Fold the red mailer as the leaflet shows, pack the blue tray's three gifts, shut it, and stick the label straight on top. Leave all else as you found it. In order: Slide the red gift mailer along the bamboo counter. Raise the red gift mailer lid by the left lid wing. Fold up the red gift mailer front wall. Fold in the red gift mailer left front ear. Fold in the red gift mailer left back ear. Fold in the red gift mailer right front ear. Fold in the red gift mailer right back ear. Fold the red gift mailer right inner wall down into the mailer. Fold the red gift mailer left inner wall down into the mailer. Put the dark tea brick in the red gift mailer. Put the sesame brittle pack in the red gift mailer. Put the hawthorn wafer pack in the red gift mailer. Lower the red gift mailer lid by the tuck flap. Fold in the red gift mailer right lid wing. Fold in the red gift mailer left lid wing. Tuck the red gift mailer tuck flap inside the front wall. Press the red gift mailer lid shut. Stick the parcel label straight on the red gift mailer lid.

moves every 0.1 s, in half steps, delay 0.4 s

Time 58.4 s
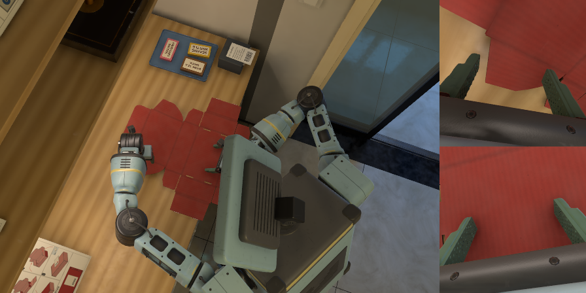C570 R510894375441578519531500595099e600827410 L440887367504600500600496502080e445813292

L513466494501504498500
L524458491508508495500
L528452489512512491488
L537446485515516491500e476470455
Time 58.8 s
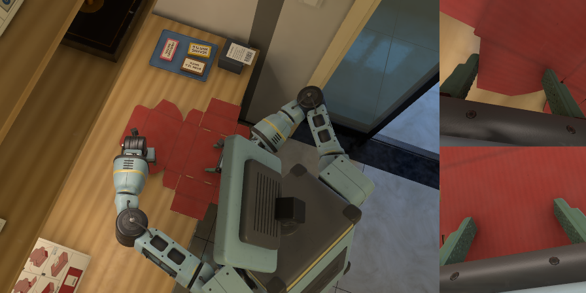C570 R510893375441578519531500595099e600827410 L442889366503600501600497502073e445813292

L550444484516520489478
L561442481519522488500
L573446482520524487474
L573458482519522488500
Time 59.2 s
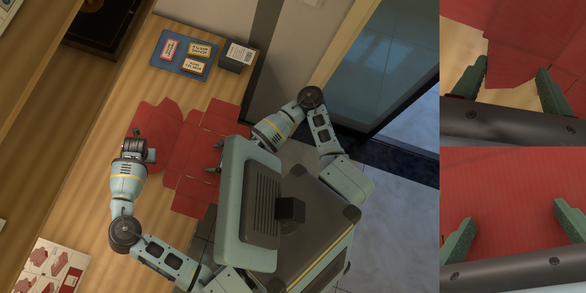C570 R510894375441578519531500595099e601827410 L446879364506600508600495495062e442808286

L567474487517518492473
L538494495512514496500
L512510503509510501500e496502491
L502512504
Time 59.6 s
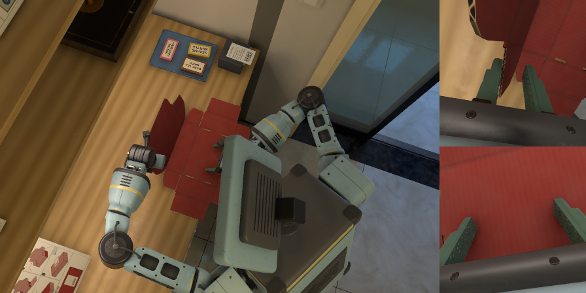C570 R510894375441578519531500595099e601827410 L458866360514597521597490479023e437803275

hold
hold
hold
R500512500501502503500 L503490502
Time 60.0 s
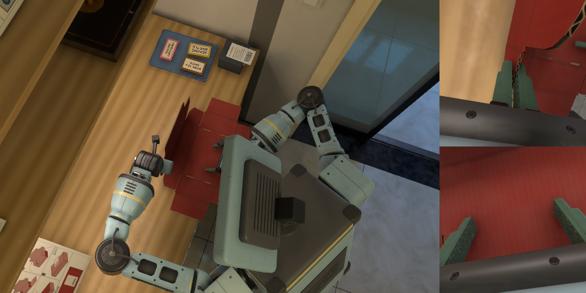C570 R510894375441578519531500595099e601827410 L464865359516595528595492470004e435803270

R500512500502500508500 L503476499498502492500
R500512500502500508500 L514464497494502482500
R499512502502502508500 L529462492492502474500
R499512502503502511500 L543466487493502477500
R499512502503502511500 L553474483495502485500
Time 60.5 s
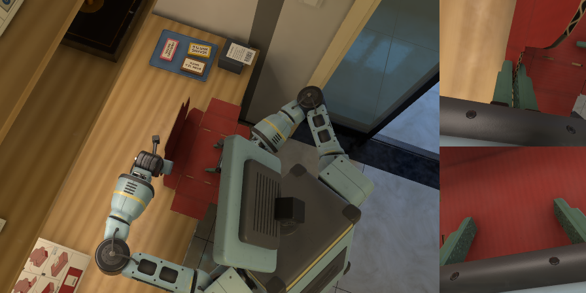C570 R510894375440577520531500595099e601828410 L464864359516595528595493470004e435802270

R499512502502500508500 L561484481499502497500e503480499
R499512502503500507500 L564494481503502511500
R502512501501502503500 L568500481508502521500
L571506480509502527500
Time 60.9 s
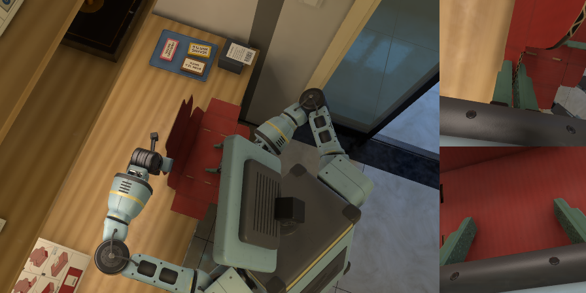C570 R510893375434572521531500595099e604831409 L467858358525594525594483471004e435801269

L569516479509502531500
L566524477509502534500
L562530475510502532500
L560532476510502532500
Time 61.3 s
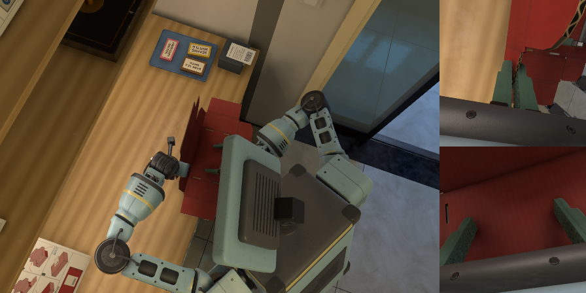C570 R509893375429566523531500595099e606834409 L481855353516595528595492470005e437795270

L554532477510502530500
L549534478508502529500e560490582
L543538480508502529500
L538538481506500525500
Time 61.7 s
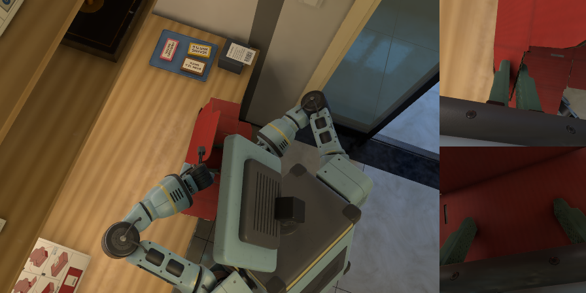C570 R509893375429566524531500595099e606834409 L495858349489593536593522470010e443788281

L523526486502500513500
hold
hold
hold
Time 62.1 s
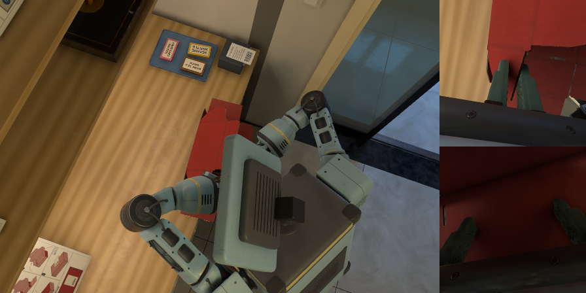C570 R509893375429566524531500595099e606834409 L505864346466583545583548473012e457785300

R502516501 L493500493497496501506
R502522501e497502498 L487492494500492507500
R503522499e497502498 L483490497501490510500
Re497504498 L479490499501492510500
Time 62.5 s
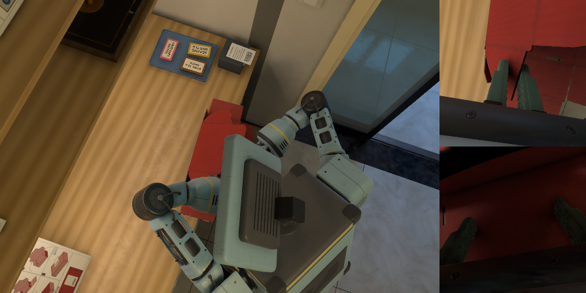C570 R509893375429566524531500595099e606834409 L508866345461579547579555475013e463786306

L476494504502496508500
L475498510501496506500
L477502514
L486504510
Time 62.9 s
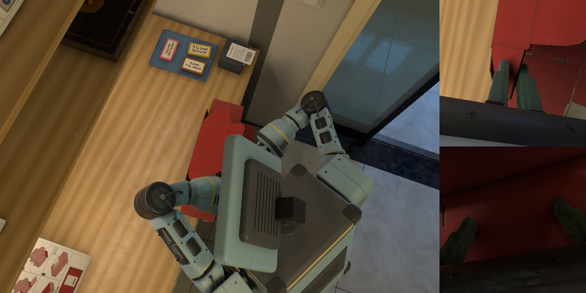C570 R509893375428565524531500595099e606834408 L506864345455576547578559479010e465785307

hold
hold
R499502502500500500500
hold
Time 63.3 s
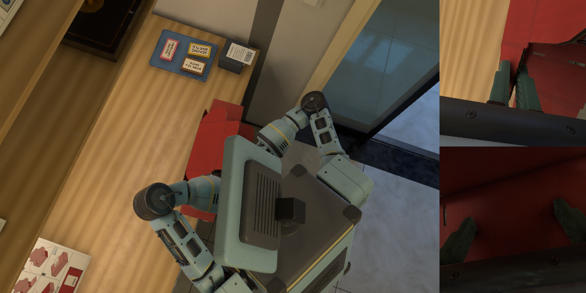C570 R509893375428565524531500595099e606834408 L502864346450574546576563481009e464784306

hold
R500502500
hold
hold
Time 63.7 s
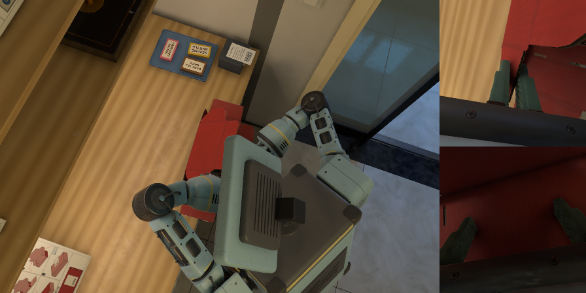C570 R509893375428565524531500595099e607834408 L501864347450574546576563481009e464784306

R500512500 L500500500500500500491
R500522500 L497498501499500502500
L497498501
R506524501 L500502500498502499500
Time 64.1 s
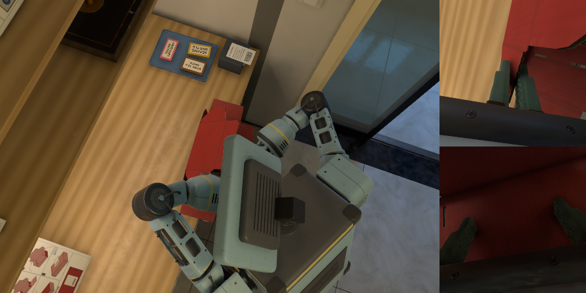C570 R509893375428565524531500595099e606834408 L501864347450574546576563481009e464784306

L508500498496502491500
L519496495494502482500
L528498494493502477500
L531502491492502474500
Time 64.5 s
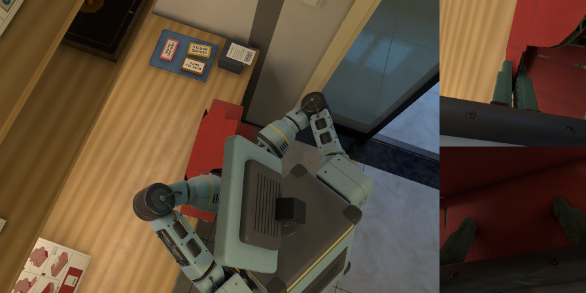C570 R509893375426563524531500595099e607835408 L500862347448572546574565482004e464783306

L534510491494502480500
L534518491496502488500
L533524492498502496500
L530526493499502502500
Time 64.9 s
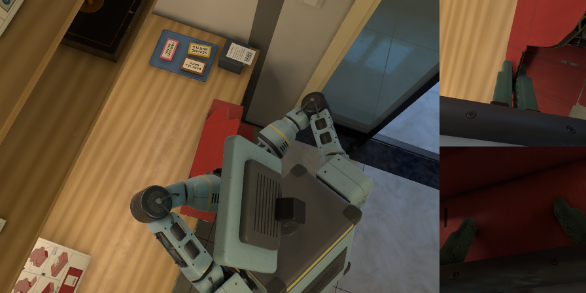C570 R508893375426563524531500595099e607836408 L504861346456578544580557481004e462783304

L528528494500502504500
L525528494500502504500
L517520496
hold
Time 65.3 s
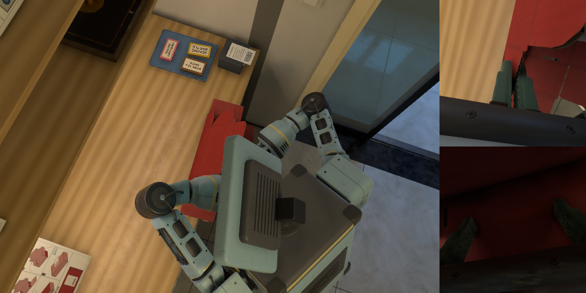C570 R509893375426563524531500595099e607836408 L511863344458579544581555480005e465785308

hold
hold
R503520502 L480490506491502476500e436486451
R502518501 L455472512487502457500
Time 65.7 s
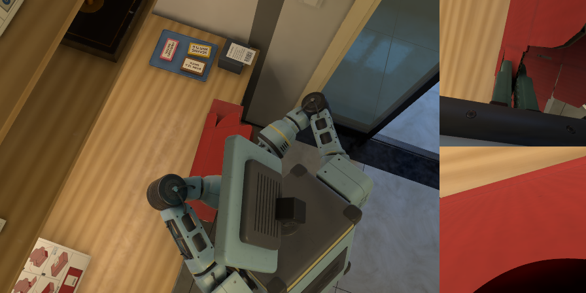C570 R509893375426563524531500595099e607836408 L515867343453576545578559481005e473788314

R496516502497502493500 L437466518487502449500
R495514504499504494500 L429470520486504451500
R495514504 L419476525486504451500
R492514505498504496500 L407482529486504451500
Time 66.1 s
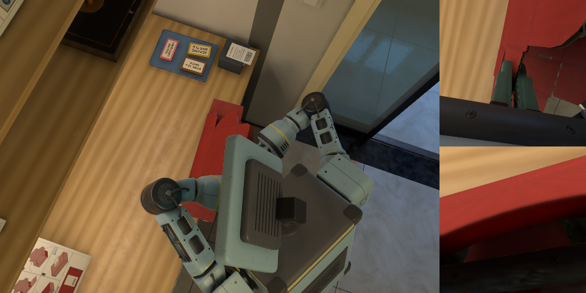C570 R509893375426563524531500595099e607836408 L512864344461582543583551479004e468787311

R490514505498506496500 L399492534486504451500
R490514505498506496500 L398502536486504451500
R491514506498506496500 L406510538488504455500
R491514506499506497500 L413512538488504459500
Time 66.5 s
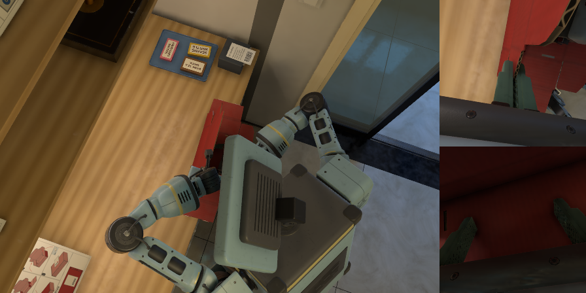C570 R507893375427564525532500595099e605836408 L496856348495594534595515473002e444788283

R492514505499506497500 L421512536489504465500
R495514504 L433512529491502469500e505532522
L460506515497500482500
L484498507
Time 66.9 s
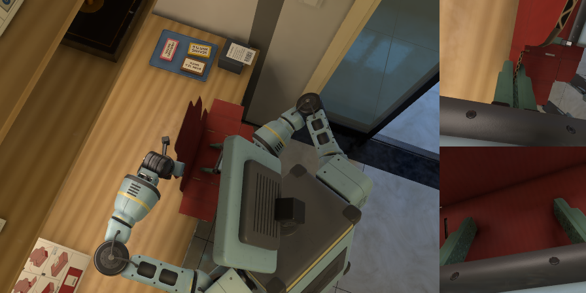C570 R505893376428564528536500593099e602836408 L475856355530593523593477470002e435800269

hold
hold
L494500501499498494538
L492502502
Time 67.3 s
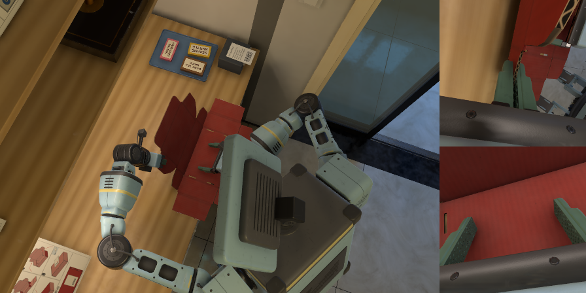C570 R503893377429564529538500593099e601837407 L464859359547586516586458470002e436808273

L487494502502496520500
L481480500507492546500
L479458492508492547500
R503512502 L480448476505494534460
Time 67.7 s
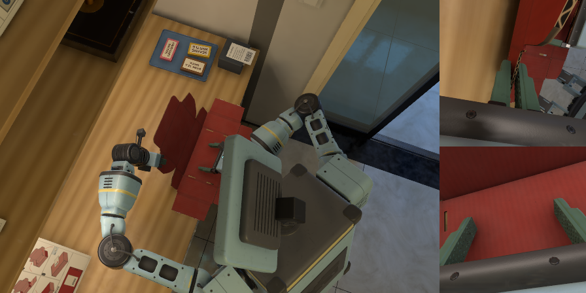C570 R503893377429564529538500593099e601837407 L464859359549586516585457471014e436808274

R502498501e493488503 L478450451502498520500e494458449
R502480501 L486464435501502510500e489474434
R499462502498502496500 L524494454500508514500e496480465
R501450506497504493500 L566524485501514524500
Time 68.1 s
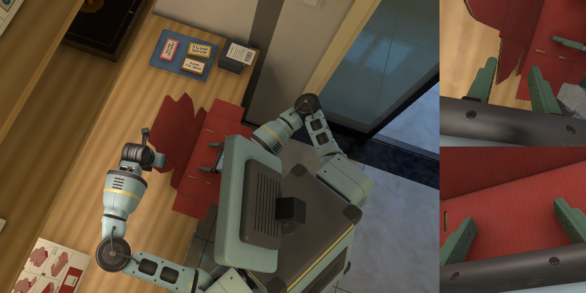C570 R503893377429564529538500593099e601837407 L460852358522595521595484474039e436800271

R504432517491506485500 L591542509502516532500
R506412525484510473500 L598548521502516534500
R504402531479512466500e490422508 L598550521502518534500
R502404532478512463500e485450502 L597548518502518532500
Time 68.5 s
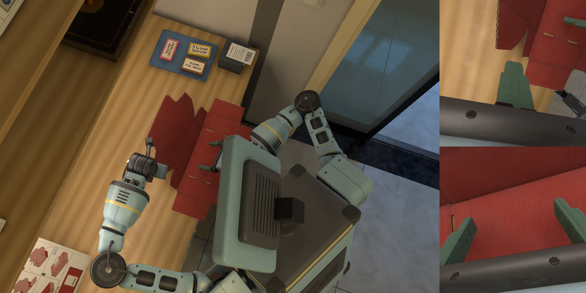C570 R503887377431566529539500592099e600833408 L462848347510597522596497471000e435793261

R484424542477512462500e464462497 L597546518502518532500
R461454556477512462500 L596548520503518533500
R452482562477510465500 L592546519504516531500
R460514560479510466500 L587544519503516530500e599504602
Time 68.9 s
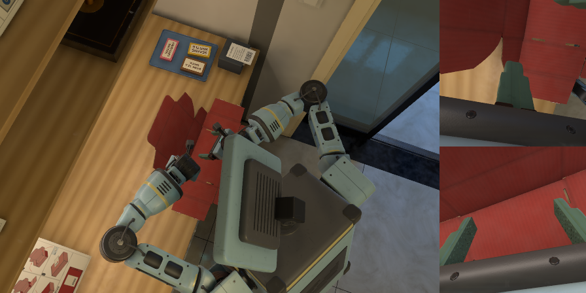C570 R504868383448582525546502589099e598818411 L483858352488596524588521458000e441790277

R468530555481512470500 L579538516502514527500
R483524534490508482500 L549522509502508515500
L516508501
R499500502 L500498500
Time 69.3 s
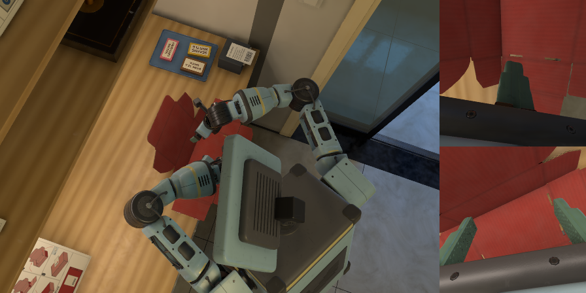C570 R497860394475596512554504584099e587811409 L504868356469590529574542448000e457789301

hold
hold
hold
hold
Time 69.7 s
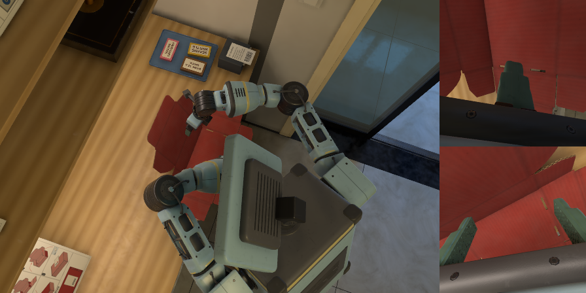C570 R493864400487599506558503582099e578812405 L513872358461586532567550445000e470790313

R499502502
hold
L502500501
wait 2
B499499501
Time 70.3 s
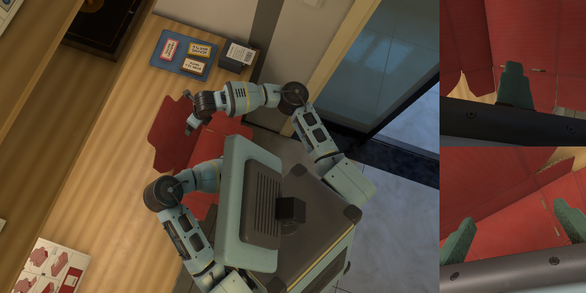C570 R493864401486599507558503581099e578812405 L513872358461587532567550445000e470790313

B497495505
B494490510
B490484515
B487479520
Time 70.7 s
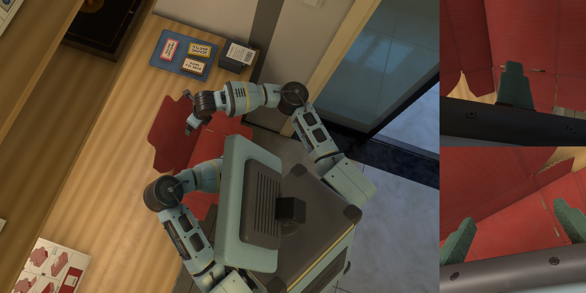C570 R493864401486599507558503581099e578812405 L513872358461587532567550445000e470790313

B485475525
B482471528
B481468531
B480466533
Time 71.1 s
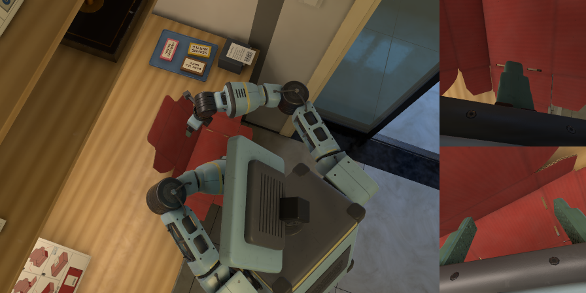C570 R494864399487599506556502583099e579812406 L515872357461587531569550447000e474790311

B479465534
B478464535
B478464535
B479465534
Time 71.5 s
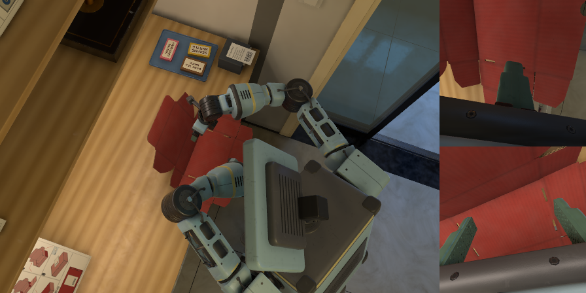C570 R498864395486599505549502587099e583812409 L522872355459587528572550452000e486790305

B480467533
B482470530
B484473526
B486477523
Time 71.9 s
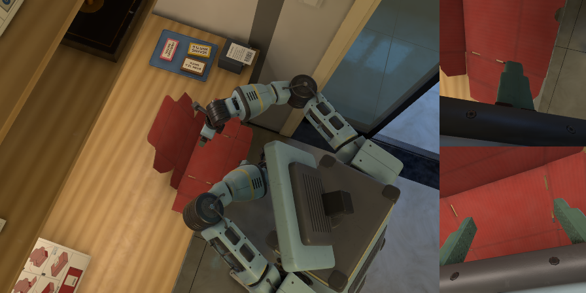C570 R505864390485599503539502592099e587812413 L534872352456587523578550461000e502790300

B488481518
B491486513
B495492509
hold
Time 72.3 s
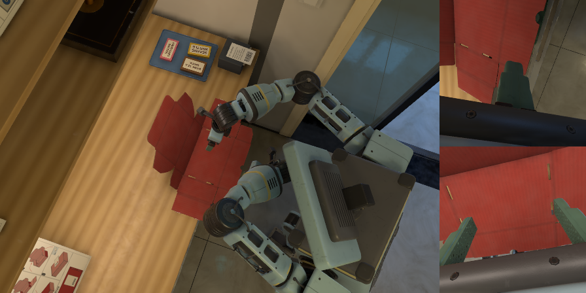C570 R511864386485599502530502595099e590812417 L543872352454587518581550469000e516790296

hold
hold
hold
hold
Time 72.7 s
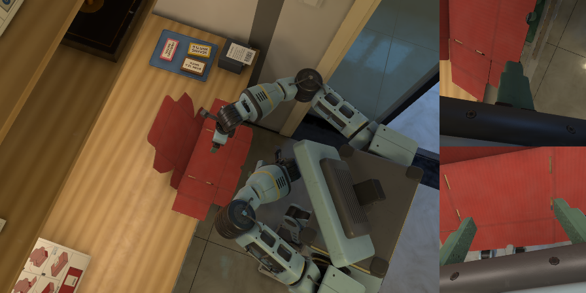C570 R514864385485599501526503597099e591812418 L547871352453587516582550472000e522790295

hold
hold
R489550510497504489500 L494542499
R481600519496508476500 L488584500
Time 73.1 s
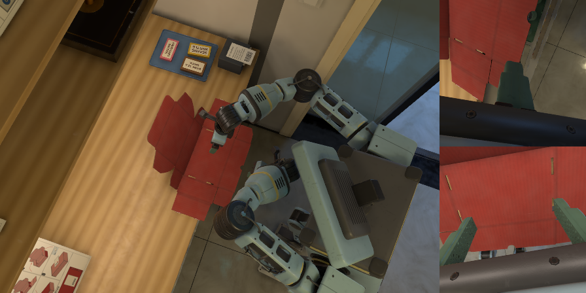C570 R513864384485599501525502597099e591812418 L547872351453587516582550472000e522790295

R478616520495508474500 L486594500500502500500
R479602518496508476500 L488586500e502550513
R487582513497506482500 L491574499
R493556507499504490500 L487558502
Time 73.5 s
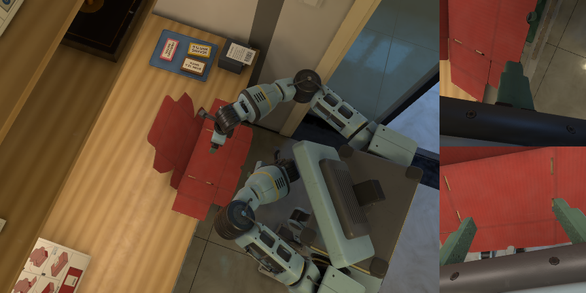C570 R513865385486599501526503597099e589814417 L547872351453587516582550473000e522793295

R498540503500502496500 L483544504
R499532502 L484534507
R499520502 L487512506
L489488503
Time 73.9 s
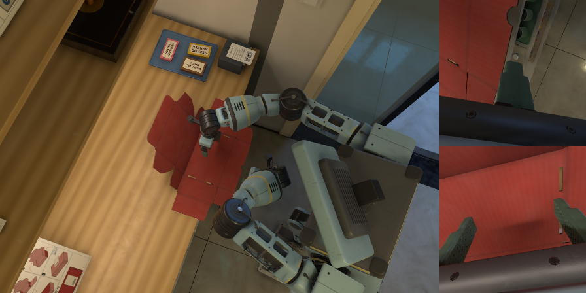C570 R508890389506600497532500595099e580825404 L544894351453587516582550472000e522805298

L485468505
L484458507
L477450511e492458486
L465448514e492456483
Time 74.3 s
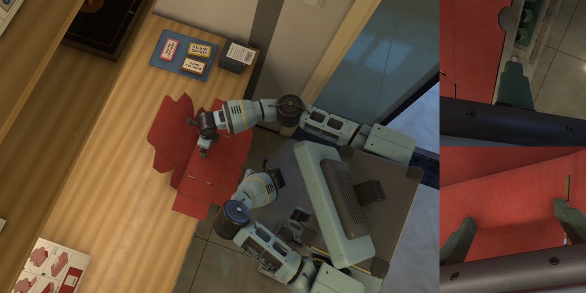C570 R508895389508600497533500594098e579828400 L541901352453587516582550472000e522810298

L453448518510500499500e482462465
L444454522522500495500
L434466527531500491500
L429480527535500489500
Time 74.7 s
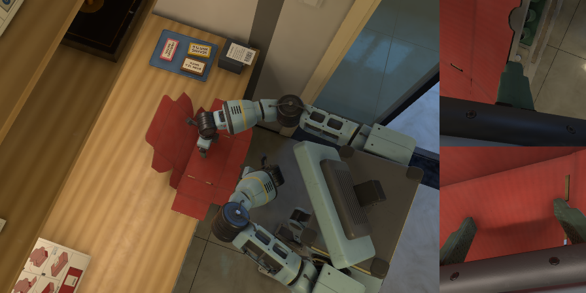C570 R507895390507600497533500594098e579828401 L538893353453587516582549471000e520804295

L431496523530498490500
L437508522524498491500
L446518518517500496500e488520474
L457522513e495514492
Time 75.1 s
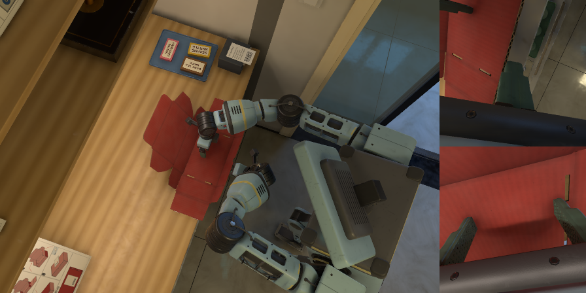C570 R507895390507600497534500594098e579828401 L528884357457586529584549478000e515798285

L493504500496498502500
L537480485488498504500
L567484476476500509500
L576504472464500513500e536472574
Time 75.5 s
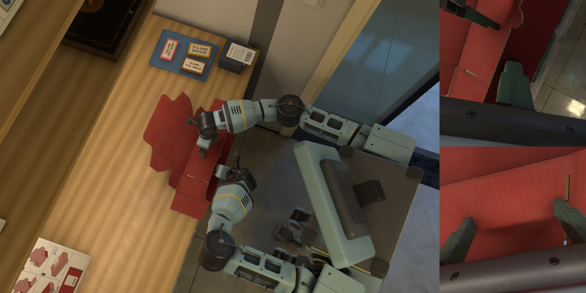C570 R507895390507600497534500594098e579828401 L516885361463582544587547487000e509803274

L565518460469498512500e532484562
L545526446482498506500
L518528441501494494500
L495524443522488480500
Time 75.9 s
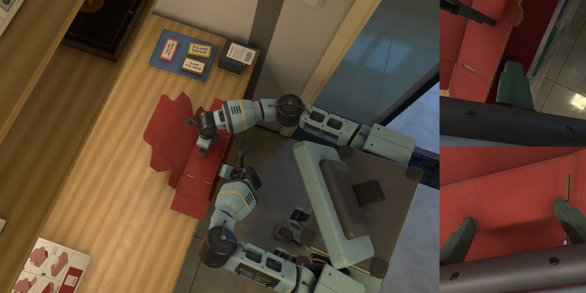C570 R507895390507600497534500594098e579828401 L522883358460584537586548483000e511800279

L482522446535484470500
L475520449541482464500
L471518452543480461500e474552345
L470516453545480462500e492552342
